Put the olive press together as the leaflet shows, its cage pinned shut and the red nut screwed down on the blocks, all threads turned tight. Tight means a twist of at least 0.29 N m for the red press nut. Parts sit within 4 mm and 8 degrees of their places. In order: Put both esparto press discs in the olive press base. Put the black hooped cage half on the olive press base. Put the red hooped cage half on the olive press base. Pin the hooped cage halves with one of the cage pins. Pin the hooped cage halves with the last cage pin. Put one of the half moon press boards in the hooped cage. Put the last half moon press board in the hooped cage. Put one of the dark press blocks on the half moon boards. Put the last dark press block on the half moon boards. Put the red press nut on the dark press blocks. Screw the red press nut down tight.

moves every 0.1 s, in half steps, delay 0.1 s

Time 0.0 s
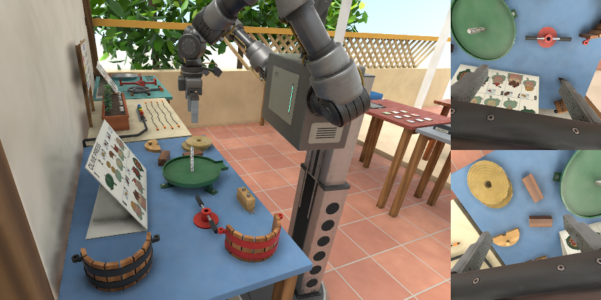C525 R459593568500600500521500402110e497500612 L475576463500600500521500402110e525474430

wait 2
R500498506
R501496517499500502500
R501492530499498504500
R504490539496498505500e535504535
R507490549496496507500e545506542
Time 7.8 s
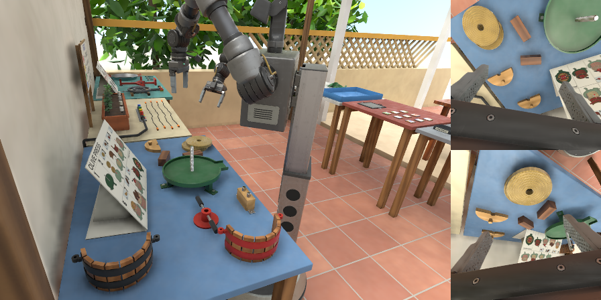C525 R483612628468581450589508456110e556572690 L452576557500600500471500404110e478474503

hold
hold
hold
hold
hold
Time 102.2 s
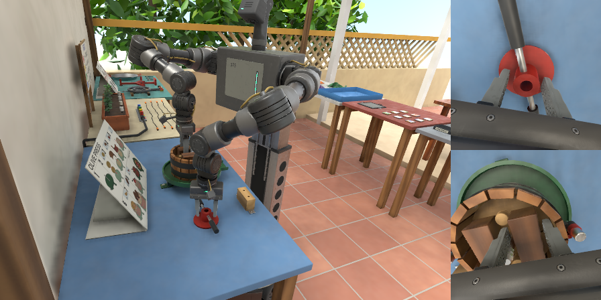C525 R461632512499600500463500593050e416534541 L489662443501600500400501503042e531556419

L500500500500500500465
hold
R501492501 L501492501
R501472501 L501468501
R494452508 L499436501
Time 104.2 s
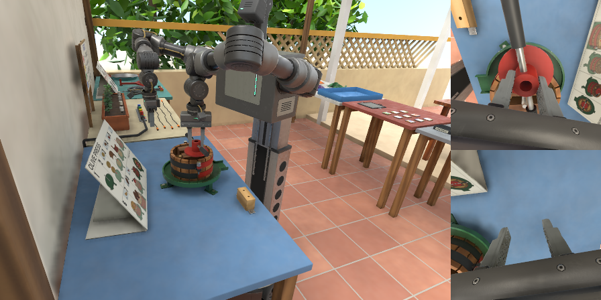C525 R413621561500600499463501593050e397531615 L475613489501600500400501491033e508521443

R493500507 L471504596500492500500e439508576
L476506584e450508567
L484506563500496500500e463508552
L492502534e483504526
Le495500510
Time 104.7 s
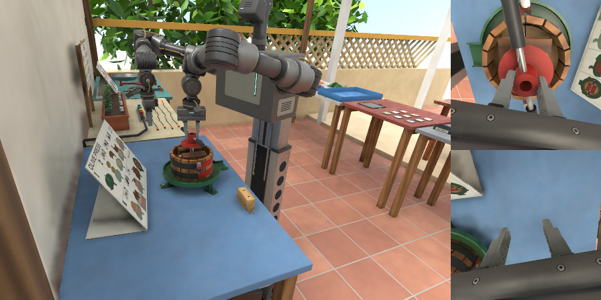C525 R412621562500600499463501593050e397531617 L470615507501600499401501486033e498523457

hold
hold
hold
hold
L500502500
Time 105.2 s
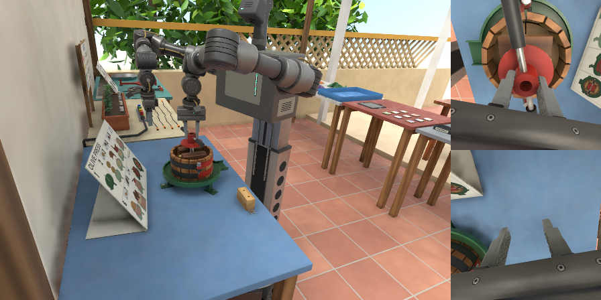C525 R412621562500600499463500593050e398531617 L470615507501600500401501486033e497523458

L501508499501500501500
L503510497
L503508497
L503506500
L501504501
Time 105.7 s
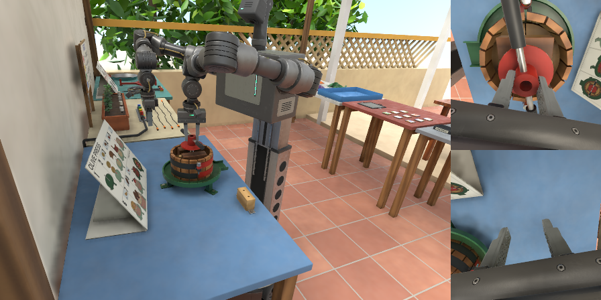C525 R412621562500600499463500593050e398531617 L470617507500600500401500486033e497525457

L500502500
hold
hold
hold
L500500500500522500500
L500498500500562500500
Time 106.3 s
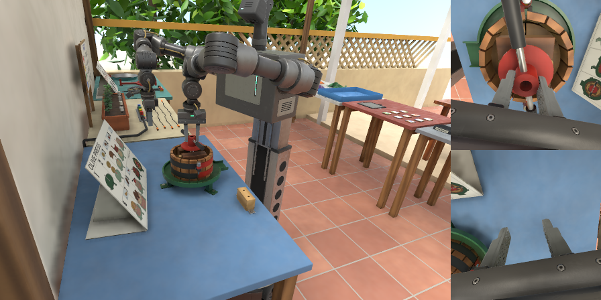C525 R412621562500600499463500593050e397531616 L470618507500600500401500487033e497525457

L500498500500594500500
L500498500500604500500
L500498500500604500500
L500498500500604500500
L500496500500606500500
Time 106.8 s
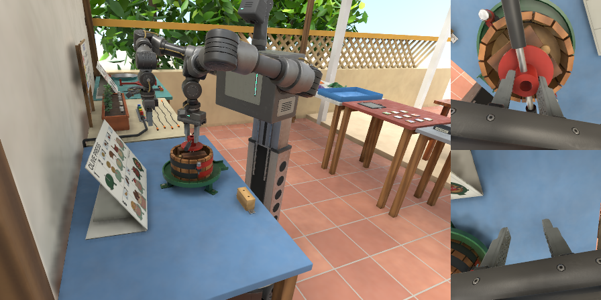C525 R412621562500600499463500593050e397531616 L470618507500600500417500556033e497523458

L500498500500606500500
L500498500500606500500
L500498500500604500500
L500498500500604500500
L500498500500606500500
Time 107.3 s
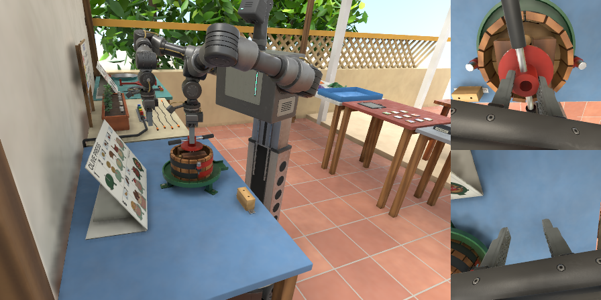C525 R412621562500600499463500593050e398531617 L470618507500600500496500600033e497520460

L500498500500604500500
L500498500500588500500
L501498501500552500500
hold
hold
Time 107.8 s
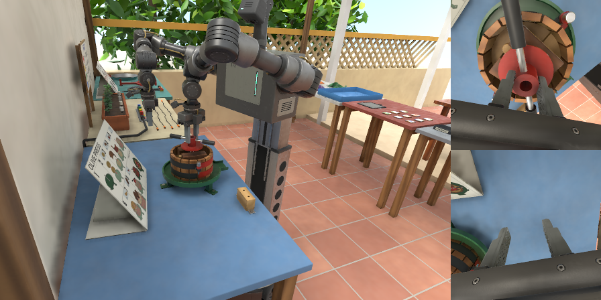C525 R412621562500600499463500593050e397531616 L470618507500600500568500573033e497517462

hold
L500500500500500500517
hold
hold
hold
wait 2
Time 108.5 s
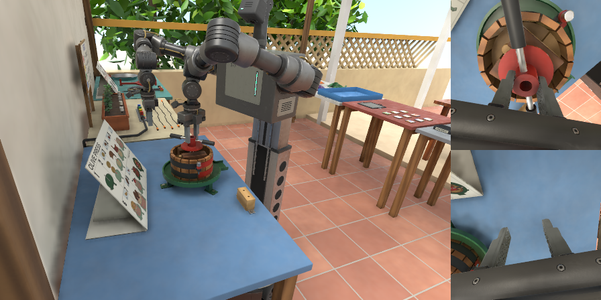C525 R412621562500600499463500593050e397531616 L470618507500600500568500573033e497517462

hold
hold
hold
L500480500
L499458496
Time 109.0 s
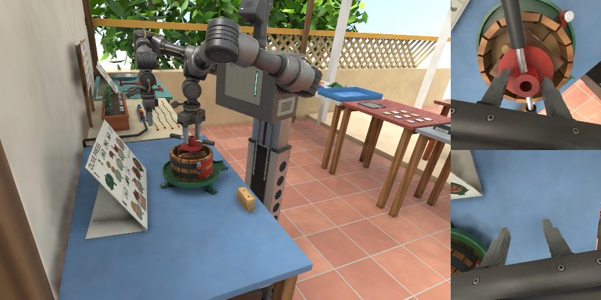C525 R412621562500600499463500593050e398531617 L470617507501600500568500573050e498516462

L489456467
L478476434e530480465
L473492419501498501500e529490461
L476500428e522498467
L484500455
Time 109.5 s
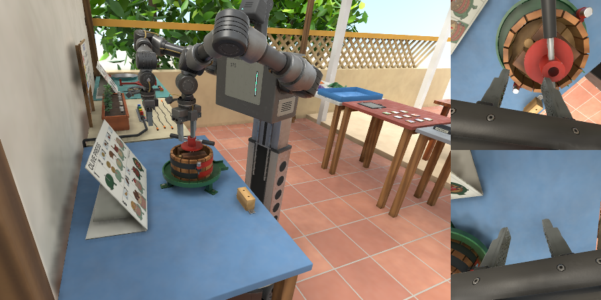C525 R412621562500600499463500593050e398531617 L466611495500600500568500573050e503512456

L494500484
hold
hold
hold
L477516513500498500460
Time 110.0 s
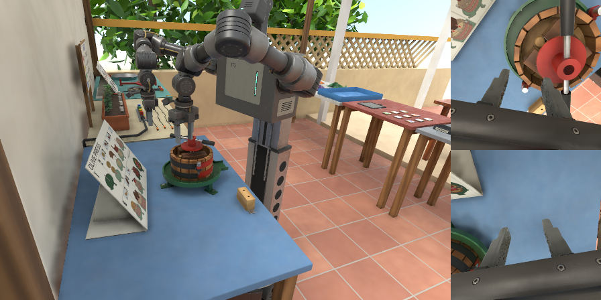C525 R412621562500600499463501593050e398531617 L464611491500600500568500573050e505512454

L454532533500496500460
L444538564500496500460
L451532587500494500464
L477520604500494500500
L513508607499492501500
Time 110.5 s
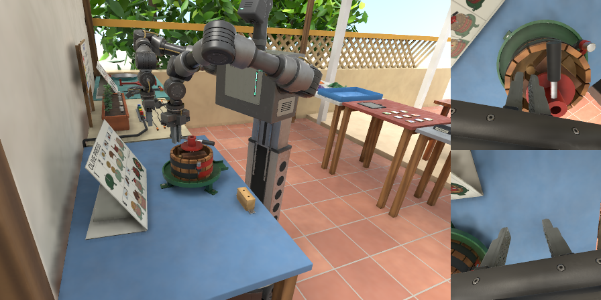C525 R412621562500600499463500593050e397531616 L454619505500600500565499576009e495519465

L551502596500492503500
L579500577501492501500
L598500541500492500500
L606500507500492500500
L604502466500494500500e524488449
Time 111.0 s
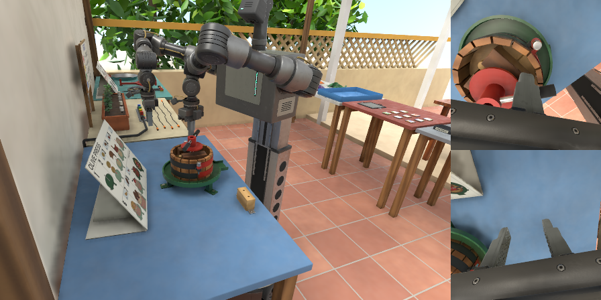C525 R412621562500600499463501593050e398531616 L470619523500600499560501580000e491520474

L590502436501494499500e535488428
L562502407501492499500
L528500394501492499500
L488502390500492497500
L453502400499492499500
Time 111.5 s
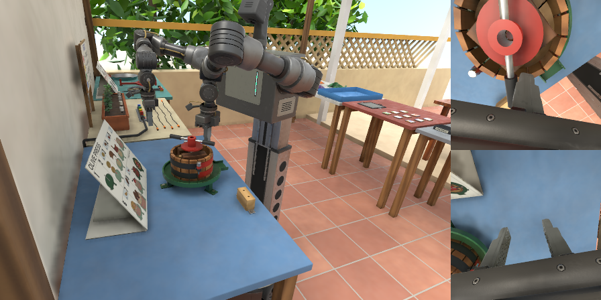C525 R412621562500600499463500593050e398531617 L485620501499600501554500584000e503519451

L420502426499492499500
L402500456499492499500
L391500495500492500500e465506545
L395500532499492501500e449506569
L413500567499494501500
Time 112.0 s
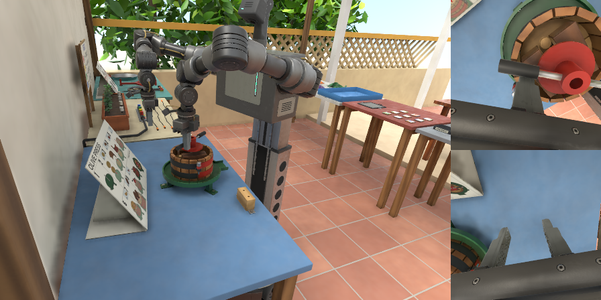C525 R412621562500600500463500593050e397531616 L462620493500600501548499588000e500521454

L438500593499494501500
L477500606500492503500
L514500608500492503500
L551500596501492501500
L579500577500492500500
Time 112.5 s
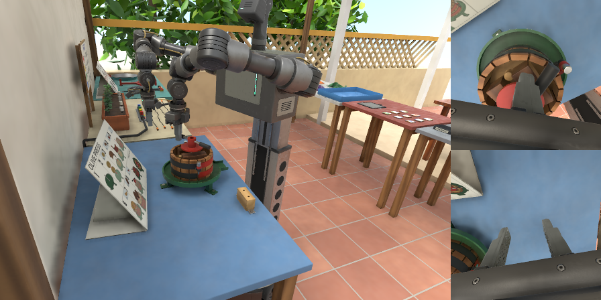C525 R412621562500600499463500593050e397531616 L456620516500600500543500590000e491524470

L600500539500492500500
L607500506500494500500
L604502466501492499500e524492446
L589502434501492499500
L559502407501492499500
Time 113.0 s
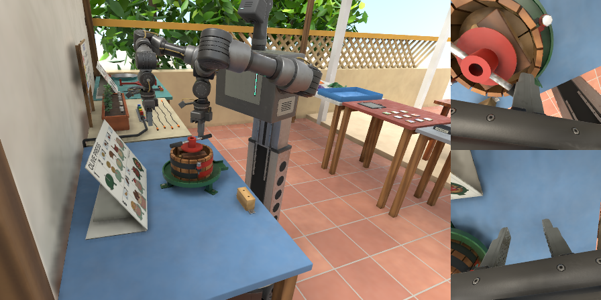C525 R412621562500600499463501593050e397531617 L482620517499600500536500593000e494523464

L527502392500492500500
L486502392499492499500
L452500401499494499500
L420500426499494499500
L400500458499492499500
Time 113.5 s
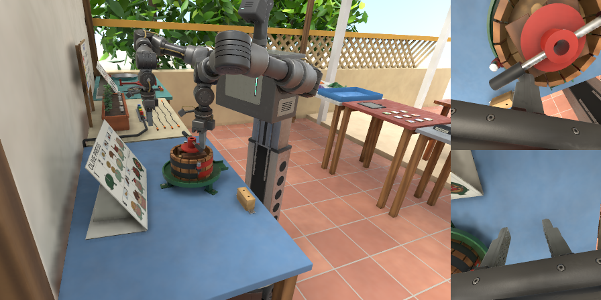C525 R412621562500600499463500593050e398531617 L477621493500600501530500595000e505524445

L393500497500492500500e466504543
L395500532499492501500
L414500569499492501500
L441500593499492501500
L479500608500492503500
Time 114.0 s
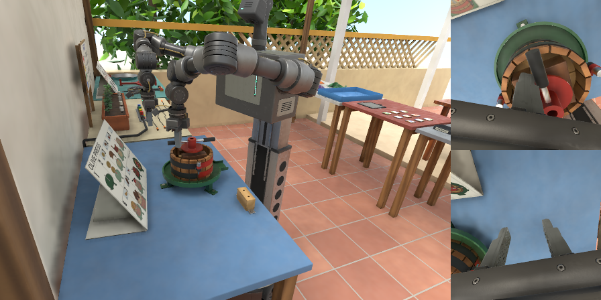C525 R412621562500600499463500593050e398531616 L454621502500600500523500597000e494526462

L515500610501492501500
L553500595501494501500
L581500575500494500500
L600502539500492500500
L609502505500492500500
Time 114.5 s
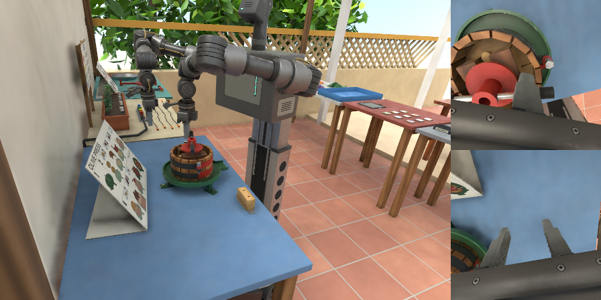C525 R412621562500600499463501593050e398531616 L465621523500600500517500598000e489528472

L604502463500492500500e524494443
L587500433501492499500e537490427
L558502405501492499500
L524502392501492499500
L483502391499492499500
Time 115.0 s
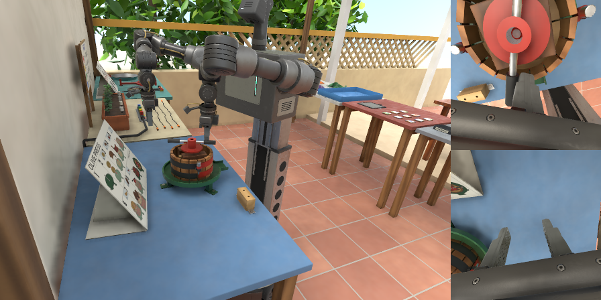C525 R412621562500600499463501593050e398531617 L486621506499600501510499600000e499527452

R500500500 L450500402499492499500
L419500430499494499500
L400500461499494499500
L392500500500492500500
L396500534499492501500
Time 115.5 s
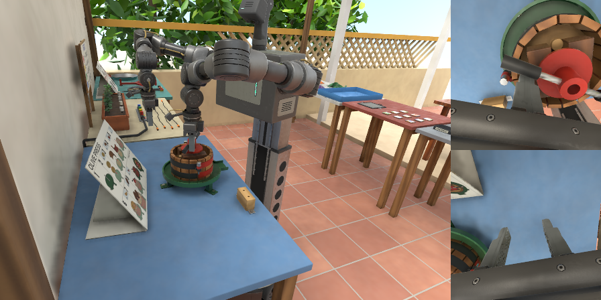C525 R412621562500600500463500593050e398531617 L469621491500600500504500600000e504528445

L415500570499492501500
L441500590499492501500
L474500593500494503500e460502579
L497500578500496503500
L506500546
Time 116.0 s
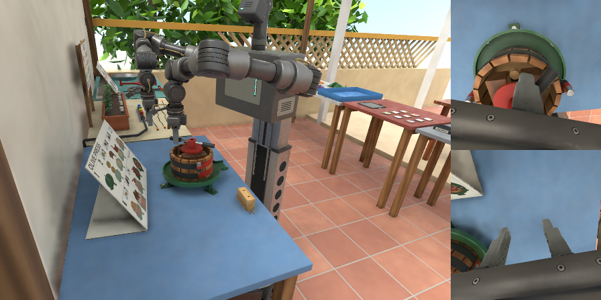C525 R412621562500600499463500593050e397531616 L453622509500600500498500600000e492531465

L503500516
hold
hold
hold
L518500527500498500500
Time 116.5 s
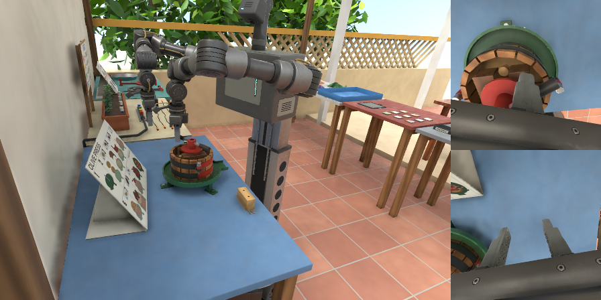C525 R412621562500600499463500593050e398531617 L454622513499600500497500600000e490531469

L540500553500496500500
L570500561500494500500e495490521
L592500546500494500500e502476509
L607500512500494500500e512478481
L609500478501494499500
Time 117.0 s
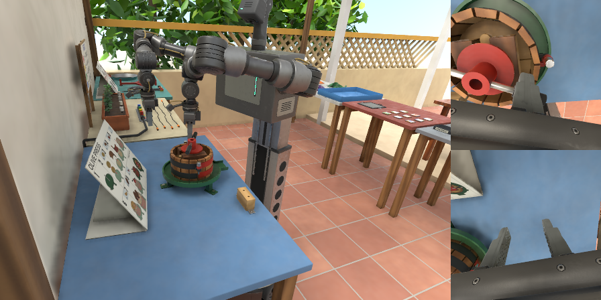C525 R412621562500600499463501593050e398531617 L472622523499600500493500600000e490528470

L591500440501492499500
L567502413501492499500
L533502396500494497500
L497502392500494497500
L459502400499494499500
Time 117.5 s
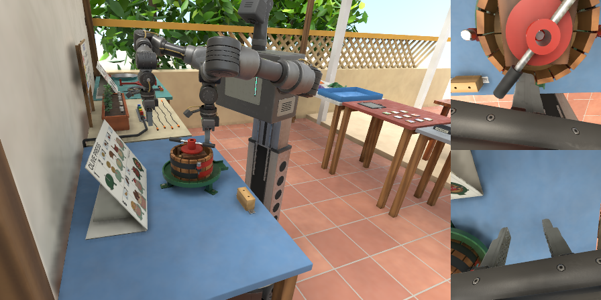C525 R412621562500600499463501593050e398531617 L486622505499600500487499599000e498528454

L429502418499492499500
L405500451500494500500e497500505
L392500484500494500500
L392500524499494501500
L406500560499492501500
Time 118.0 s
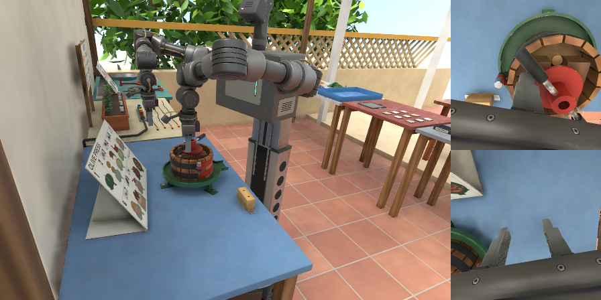C525 R412621562500600500463500593050e398531617 L465623491500600501481499598000e503528447

L436500590499494501500
L467500604499494501500
L507500609500494503500
L540500601500492503500
L574500579501494501500
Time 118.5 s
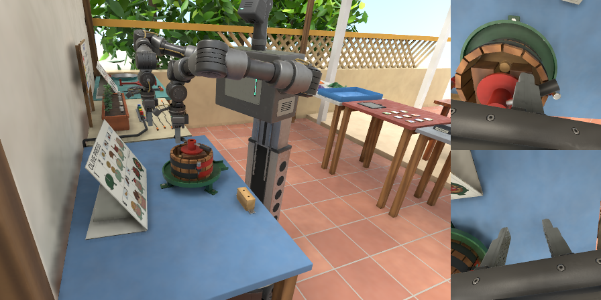C525 R412621562500600499463500593050e398531616 L457623517500600500475500597000e489531470

L598500552500494500500e500486508
L608502513500494500500e512470484
L606502477500494500500e520476463
L591502440501492499500e534488430
L570500413501492499500
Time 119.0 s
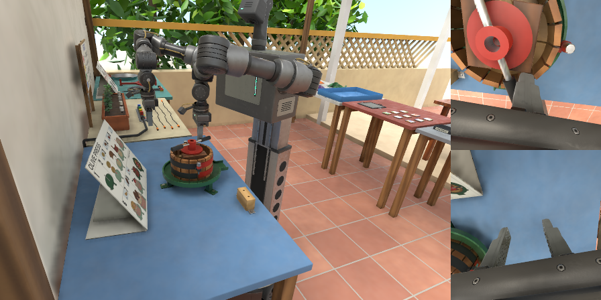C525 R412621562500600499463501593050e398531617 L481623519499600500470500595000e492528464

L535500399501494499500
L508502401500496497500
L490502426499496499500
L484500455
L483500475500498500500
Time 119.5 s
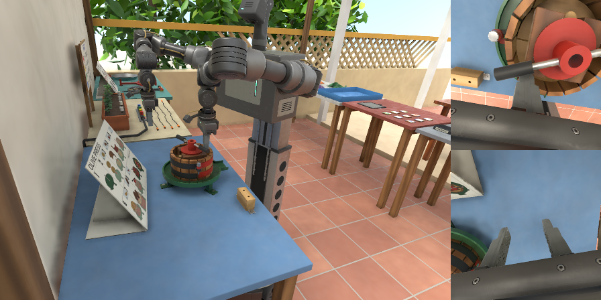C525 R412621561500600500463500593050e398531617 L485623499499600500466499594000e502528448

L484500479
L484500482500498500500
L483500481
L482500483
L481500485500498500500
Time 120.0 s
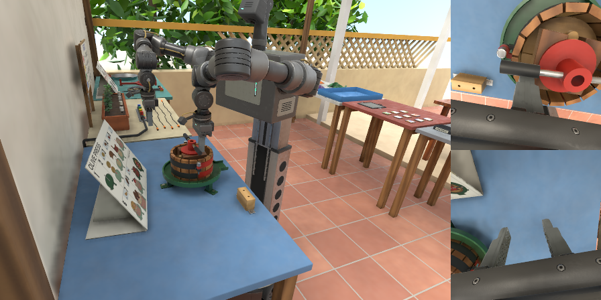C525 R412621562500600499463500593050e398531617 L481623494500600501465499594000e505528444

hold
L489500494499498501500
L492500494
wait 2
L504480504499500501540
L518456511499500501540
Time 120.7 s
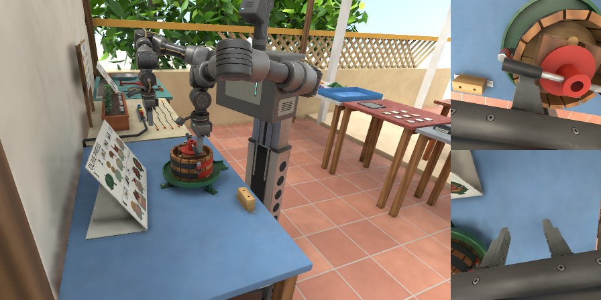C525 R413621562500600499463501593050e398531617 L479623493500600501464500593000e505528444

L525430501499500501540
L528418480499500501540e546430483
L540428448500500500538e570438459
L554452422
L562470404
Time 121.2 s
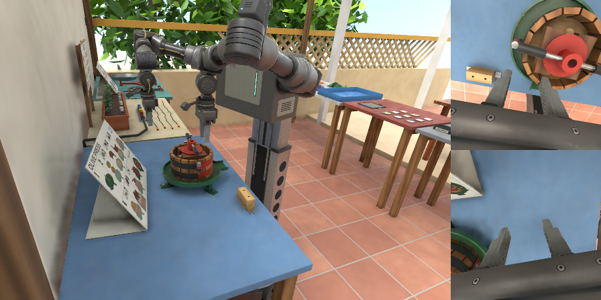C525 R412621562500600499463501593050e398531617 L487606488499600500464500593058e519514437

L559478404
L551482419
L540486440
L523492469
L508496488
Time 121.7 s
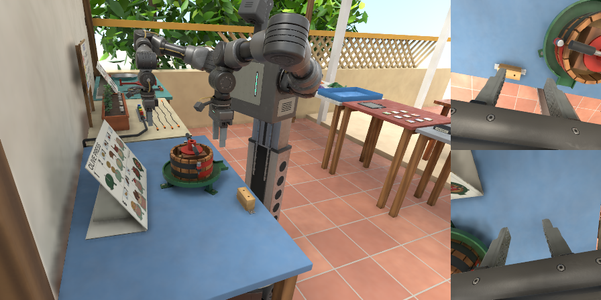C525 R412621562500600499463500593050e398531617 L499602469499600501464499593060e537513425

hold
hold
hold
L501500501
hold
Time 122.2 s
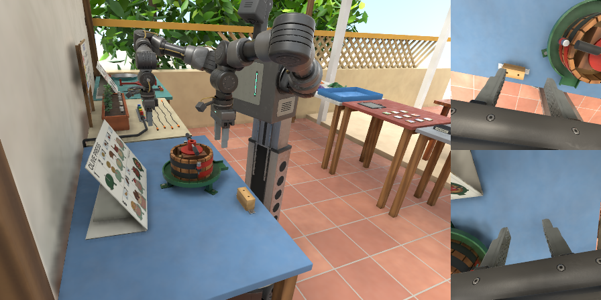C525 R412621562500600499463500593050e398531617 L500601467500600500464500593060e539513424

hold
hold
hold
hold
hold
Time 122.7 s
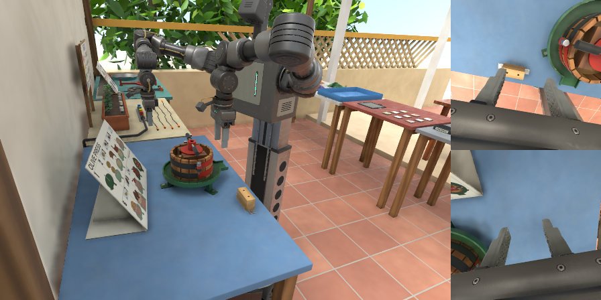C525 R412621562500600499463500593050e398531617 L500601467500600500464500593060e539513424

hold
hold
hold
hold
hold
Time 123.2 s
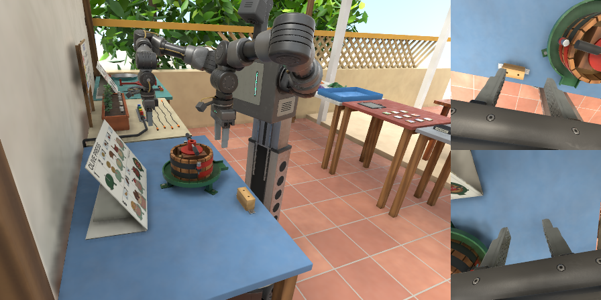C525 R412621562500600499463500593050e398531617 L500601467500600500464500593060e539513424

done
